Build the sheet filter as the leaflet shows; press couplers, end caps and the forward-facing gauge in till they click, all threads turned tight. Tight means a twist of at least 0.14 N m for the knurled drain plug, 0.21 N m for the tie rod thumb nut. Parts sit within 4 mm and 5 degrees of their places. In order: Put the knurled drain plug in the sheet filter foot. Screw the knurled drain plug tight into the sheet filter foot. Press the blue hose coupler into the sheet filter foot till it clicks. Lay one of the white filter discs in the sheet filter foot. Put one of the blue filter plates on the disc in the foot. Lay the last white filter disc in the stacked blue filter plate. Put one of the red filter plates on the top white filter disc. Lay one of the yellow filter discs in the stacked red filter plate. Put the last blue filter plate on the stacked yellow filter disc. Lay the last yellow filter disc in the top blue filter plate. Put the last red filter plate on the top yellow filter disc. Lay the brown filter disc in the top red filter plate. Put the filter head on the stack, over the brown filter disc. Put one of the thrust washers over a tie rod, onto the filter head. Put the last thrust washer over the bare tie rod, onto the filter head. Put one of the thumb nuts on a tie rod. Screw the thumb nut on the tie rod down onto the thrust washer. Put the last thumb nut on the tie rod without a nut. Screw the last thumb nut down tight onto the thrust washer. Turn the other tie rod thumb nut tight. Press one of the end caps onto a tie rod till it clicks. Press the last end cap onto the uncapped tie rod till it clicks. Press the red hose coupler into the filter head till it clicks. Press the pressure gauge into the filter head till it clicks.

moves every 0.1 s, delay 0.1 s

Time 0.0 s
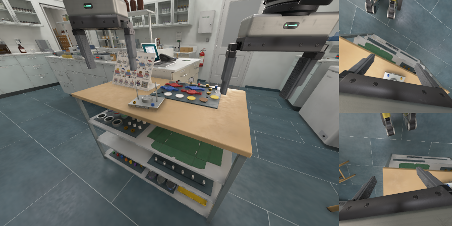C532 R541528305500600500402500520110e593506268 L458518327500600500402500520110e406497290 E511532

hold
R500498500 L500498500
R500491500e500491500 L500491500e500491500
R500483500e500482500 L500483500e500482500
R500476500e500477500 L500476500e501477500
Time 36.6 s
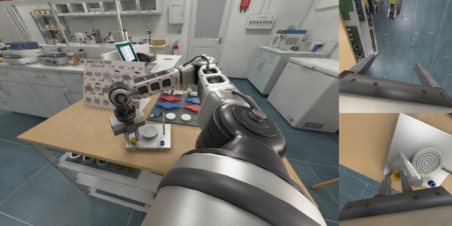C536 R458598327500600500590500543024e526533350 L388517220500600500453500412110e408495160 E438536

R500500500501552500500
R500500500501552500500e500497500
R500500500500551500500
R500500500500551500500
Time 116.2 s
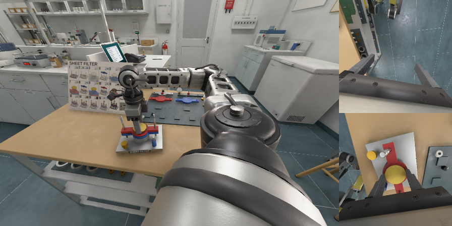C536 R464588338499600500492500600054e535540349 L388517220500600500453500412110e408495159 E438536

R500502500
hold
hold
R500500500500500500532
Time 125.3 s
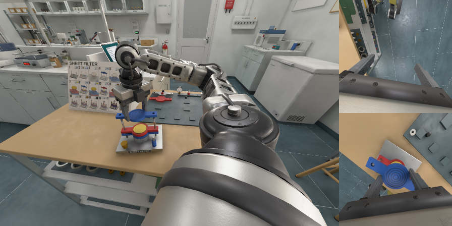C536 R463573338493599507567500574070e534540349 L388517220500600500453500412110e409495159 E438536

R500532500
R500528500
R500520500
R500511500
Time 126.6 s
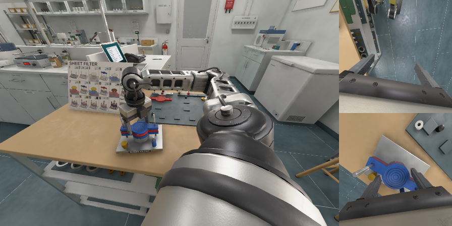C536 R463589338492599507567500574081e538543348 L388517220500600500453500412110e409495159 E438536

R501481500499500500500
R502466501
R504454503499500499500
R508450505
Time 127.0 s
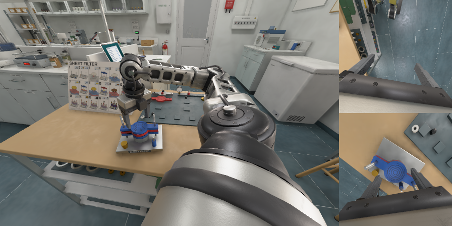C536 R464578339492600506567501574081e537542348 L388517220500600500453500412110e409495159 E438536

R513454509
R517471511500500499500
R519490513
R523503515499500499500
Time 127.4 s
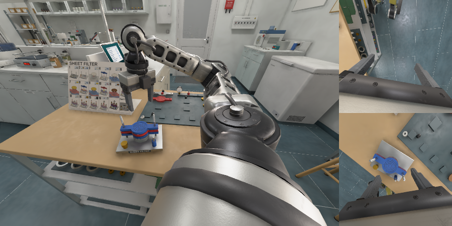C536 R470562342494600506567500574081e537538349 L388517220500600500453500412110e409495159 E438536

R528509517
R533512519
R535513519500500499500
R529510515
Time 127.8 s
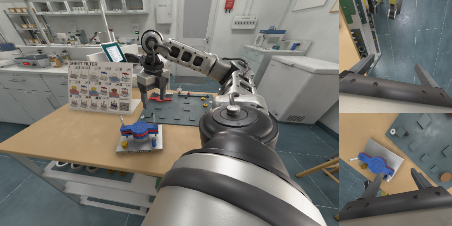C536 R483566350494600505567500574081e551535343 L388517220500600500453500412110e409495159 E438536

R523508511e522496487
R527510512499500499500
R535512516
R536512516
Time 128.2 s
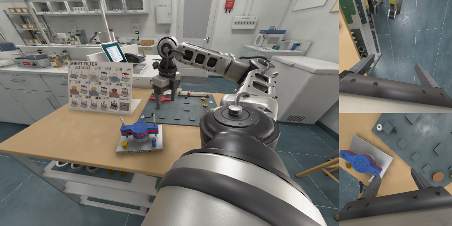C536 R495570356496600503567500574081e563533336 L388517220500600500453500412110e409495159 E438536

R531511514
R526509512500500499500
R525508511
R531511514499500499500
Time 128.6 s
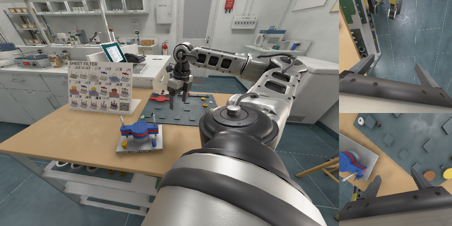C536 R508575361496600503567500575081e573529327 L388517220500600500453500412110e409495159 E438536

R537513517
R533511515
R525508511
R525509512500500499500e506501492
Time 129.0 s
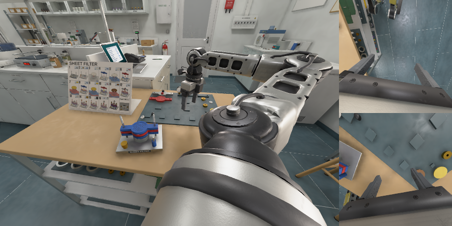C536 R522580367497600502567501575081e578527320 L388517220500600500453500412110e409495159 E438536

R531511515e506503492
R535512516500500499500
R535512516500500499500
R528510513
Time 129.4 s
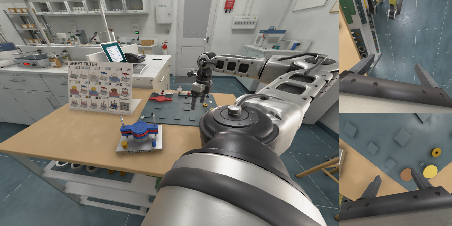C536 R535584374498600502567500575081e581527317 L388517220500600500453500412110e409494159 E438536

R523508510
R528510513499500499500
R538513517
R543515520e500507502
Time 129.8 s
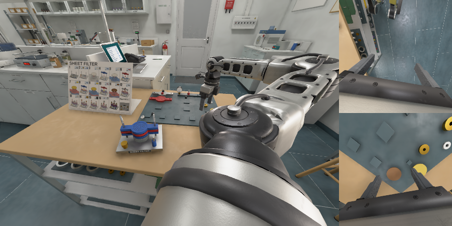C536 R548589379499600500567501575081e582527315 L388517220500600500453500412110e409495159 E438536

R543515520500500499500
R534512515
R523508510
R511504505
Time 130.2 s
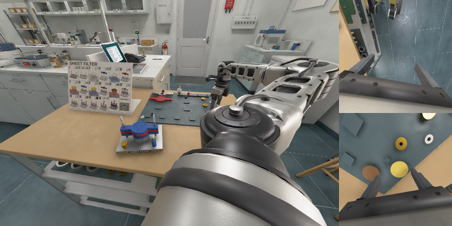C536 R564595386499600500567501575081e581530317 L388517220500600500453500412110e409495159 E438536

R503501502
hold
hold
hold
R499505501500500500489
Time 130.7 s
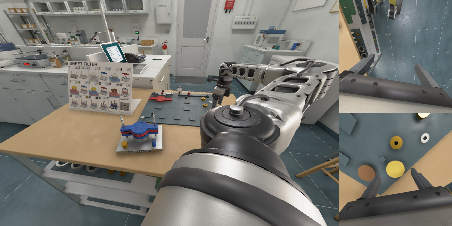C536 R566595387500600500567500575081e581530317 L388517220500600500453500412110e409495159 E438536

R499510501
R498513501
R499513501
R499512501
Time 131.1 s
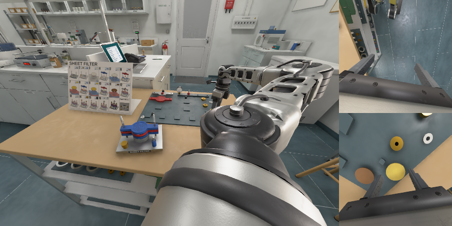C536 R565599388500600500567500575070e581531318 L388517220500600500453500412110e409495159 E438536

R500509501
R500505500
hold
hold
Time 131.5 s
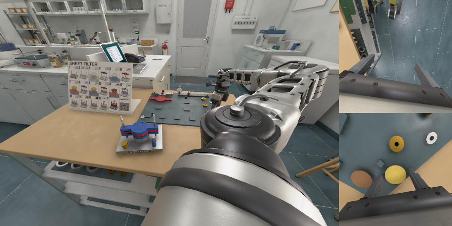C536 R565603388499600500567500575070e580531319 L388517220500600500453500412110e409495159 E438536

hold
R500500500500500499460
R500500500500500499460
R500500500500499500460
R500500500500500500490
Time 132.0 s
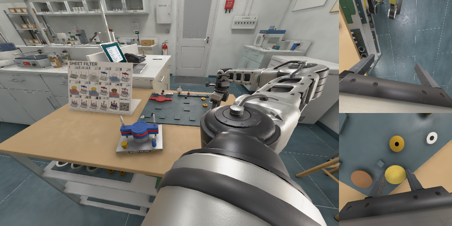C536 R565603388500600500567500575054e580531319 L388517220500600500453500412110e409495159 E438536

R499495499500500500490
R495487498500500500490
R485479493e504497493
R471475485499501500500
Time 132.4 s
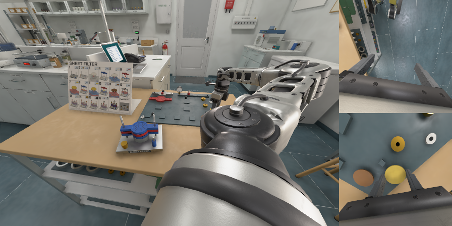C536 R564600387500600500566500575054e580530318 L388517220500600500453500412110e409495159 E438536

R461473479
R456475477500501500500
R454478476e500496499
R453480476499501501500e498500503
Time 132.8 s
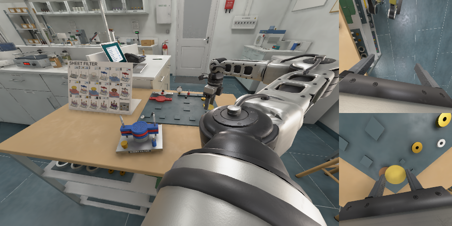C536 R549589380501600501567499574054e582527316 L388517220500600500453500412110e409494160 E438536

R452480476499501501500e494500509
R452481476e491501513
R452482476500501500500
R452483476
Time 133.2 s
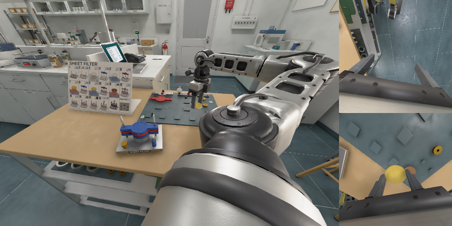C536 R529580369500600500568500573054e580527319 L388517220500600500453500412110e409494159 E438536

R452483476499501501500
R452483476499501501500
R451484476
R451486475500501500500
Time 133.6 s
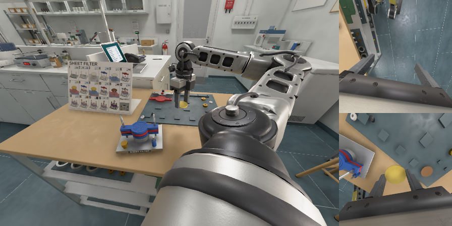C536 R508573359500600500569500572054e572528328 L388517220500600500453500412110e409494159 E438536

R451489475
R451492475499501500500
R450497475499501500500
R450504475500501501500
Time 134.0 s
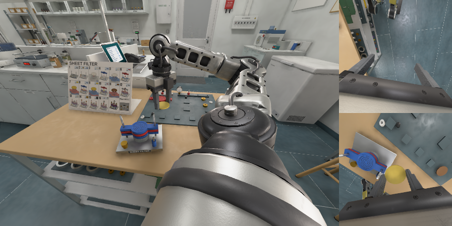C536 R487568349500600500570500571054e555534342 L388517220500600500453500412110e409494159 E438536

R455515478500501501500
R463529481500501500500e467512509
R475535487500501500500
R487530494500501501500
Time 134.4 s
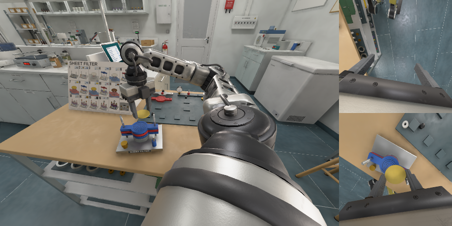C536 R467574339500600500571500570054e535541349 L388517220500600500453500412110e409494159 E438536

R497520498
hold
hold
R500500500
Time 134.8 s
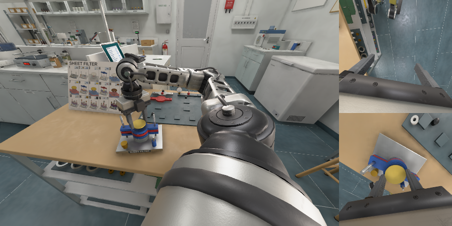C536 R464583338499600500572500569054e534543349 L388517220500600500453500412110e409494159 E438536

hold
R500502500
R500506500
R500508500
R500508500
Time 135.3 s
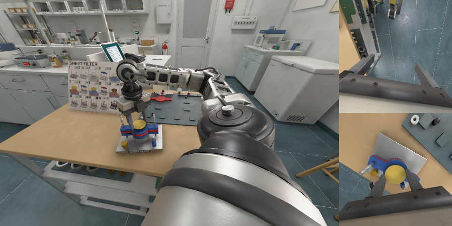C536 R464584338500600500572500570054e534543349 L388517220500600500453500412110e409495159 E438536

R500506500
hold
hold
hold
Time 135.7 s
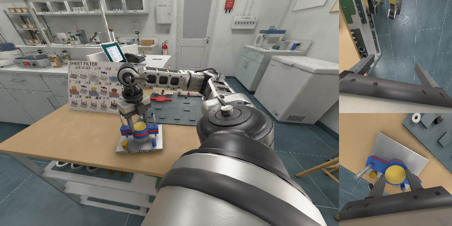C536 R464587338500600500572500570054e534544349 L388517220500600500453500412110e409495159 E438536

R500500500500500500532
hold
hold
hold
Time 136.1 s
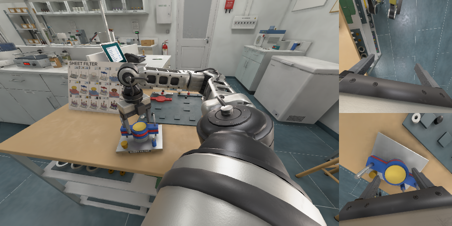C536 R464587338500600500572500570086e534544349 L388517220500600500453500412110e409495159 E438536

R500496502
R501490506501501501500
R503488519502502502500
R507491537504502503500
R509497550504503504500
